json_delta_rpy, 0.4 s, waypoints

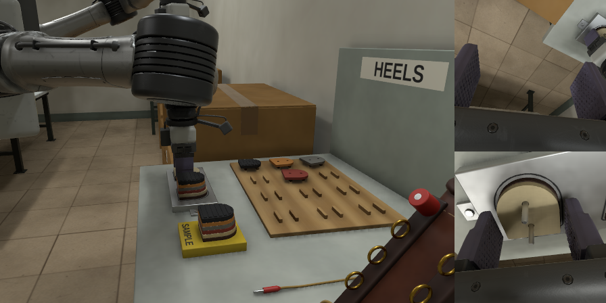R 363 -264 815, 0 0 -100, -31 -95 0, 64. L 447 -40 1083, 0 0 -100, 0 -100 0, 94. Base. Camera 63 -974 1091, 49 82 -30, 86 -51 0

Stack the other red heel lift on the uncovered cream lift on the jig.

{"right": {"position": {"x": 58.5, "y": -34.9, "z": 45.7}, "rotation": {"roll": -0.2, "pitch": 0.0, "yaw": -3.0}}, "left": {"position": {"x": 0.1, "y": -0.2, "z": 0.1}}, "base": {"forward": 0.1, "left": 0.2, "turn_left": 0.0}}
